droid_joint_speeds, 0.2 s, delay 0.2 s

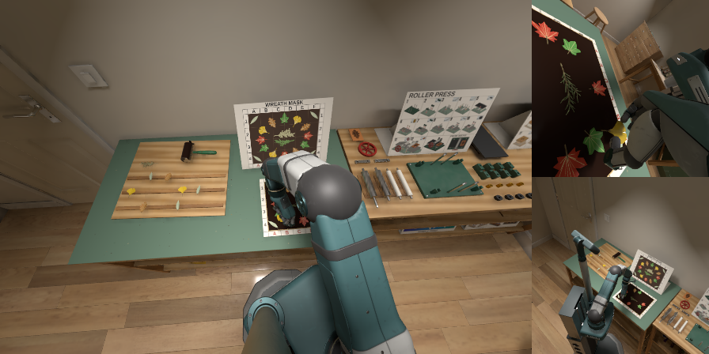R joints -77 53 92 74 160, 156 399 38, -22 -1 -98, 5 -100 0, 19, tips 17 22 107, 17 68 108, 6 43 70. Torso joints 653. Base. Head 58 60. Camera -26 230 788, 27 42 -87, 85 -53 0

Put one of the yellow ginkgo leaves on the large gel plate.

[0.00, 0.02, -0.03, 0.01, 0.00, 0.82, 0.000, 0.000, 0.000, 0.000, 0.000, 0.000, 0.000, 0.000, 0.000, 0.000, -0.003, 0.000, -0.05, 0.00, 0.00]
